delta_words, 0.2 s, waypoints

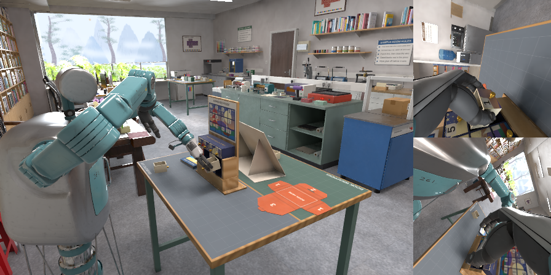R -198 255 890, 30 94 17, -48 0 88, 68, tips 15 5 125, 21 88 125, 4 88 126. L -13 490 1110, 55 81 19, -34 0 94, 48, tips 14 -14 124, 21 -77 125, 4 -78 125. Base. Camera 628, -1 30 95, 100 3 0

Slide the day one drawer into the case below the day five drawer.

R right 1 near 1 tipaway 0 open 1t500500500i500500500m500500500 L right 12 up 8 away 2 tipnear 3 ccw 6 tipleft 7 close 15t502481497i499512498m499507499 B501500500
